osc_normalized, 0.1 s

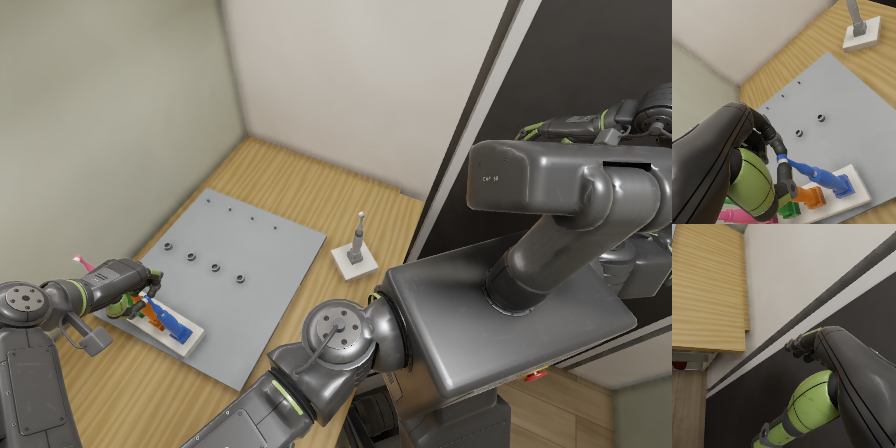R 283 -319 350, 1 0 -100, 96 29 1, 96, tips 15 -12 123, 21 106 124, 4 106 125, -13 107 122, -28 104 102. L 255 511 241, 5 -3 -100, -74 67 -6, 2, tips 17 -34 106, 18 -57 108, 6 -45 62, -10 -42 56, -22 -42 51. Base. Camera -83 285 848, 54 -22 -81, -31 -95 5

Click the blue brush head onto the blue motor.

[0.000, 0.000, 0.000, 0.000, 0.000, 0.000, -1.00, 0.000, 0.000, 0.000, 0.000, 0.000, 0.000, 0.000, 0.000, 0.000, 0.000, 0.000, 0.000, 0.000, 0.000, 0.000, 0.002, 0.001, -0.001, 0.000, 0.000, 0.000, 1.00, 0.000, 0.000, 0.000, 0.000, 0.000, 0.000, 0.000, 0.000, 0.000, 0.000, 0.000, 0.000, 0.000, 0.000, 0.000, 0.000, 0.000, 0.000]
